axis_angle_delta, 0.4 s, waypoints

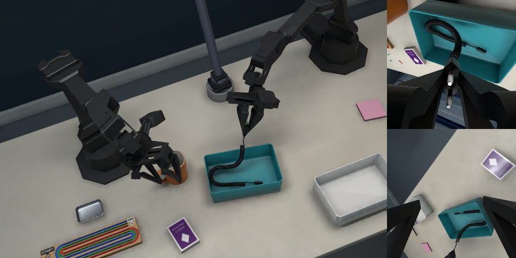R 432 -337 313, 37 35 -86, -61 -60 -51, 66. L 308 -59 177, 38 -47 -79, 32 88 -36, 13. Camera 979 -402 1214, -58 16 -80, 42 90 -12

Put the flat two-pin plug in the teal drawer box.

right position: 0.0 0.0 0.0
left position: 3.4 -0.1 -5.4; rotation: 0.91 0.38 -0.14 7.6; gripper: 0.3
